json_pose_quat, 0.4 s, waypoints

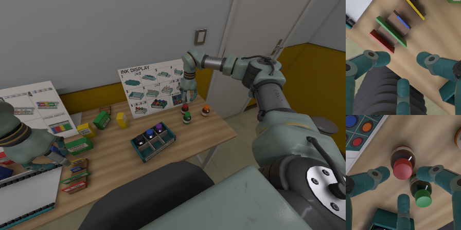R 562 -339 954, 0 1 -100, -99 -17 0, 40, tips 0 -28 147, 24 14 146, -24 14 146. L 402 254 1009, 0 0 -100, 96 -26 0, 39, tips 0 28 146, 24 -14 147, -24 -14 147. Base. Head -25 47. Camera 98 -34 1408, 62 -28 -73, -42 -91 0
{"right": {"position": [0.562, -0.339, 0.954], "rotation": [0.004, -0.765, 0.644, 0.003], "gripper": 0.040, "thumb": [0.000, -0.028, 0.147], "index": [0.024, 0.014, 0.146], "middle": [-0.024, 0.014, 0.146]}, "left": {"position": [0.402, 0.254, 1.009], "rotation": [0.001, 0.795, 0.606, 0.001], "gripper": 0.039, "thumb": [0.000, 0.028, 0.146], "index": [0.024, -0.014, 0.147], "middle": [-0.024, -0.014, 0.147]}, "base": [0.000, 0.000, 0.000], "head": [-0.431, 0.821]}

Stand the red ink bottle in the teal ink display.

{"right": {"position": [0.561, -0.334, 0.911], "rotation": [0.004, -0.765, 0.644, 0.000], "index": [0.025, 0.014, 0.146], "middle": [-0.024, 0.015, 0.146]}, "left": {"rotation": [0.002, 0.795, 0.606, 0.001], "thumb": [0.000, 0.027, 0.146], "index": [0.023, -0.013, 0.146], "middle": [-0.024, -0.014, 0.146]}, "head": [-0.429, 0.821]}
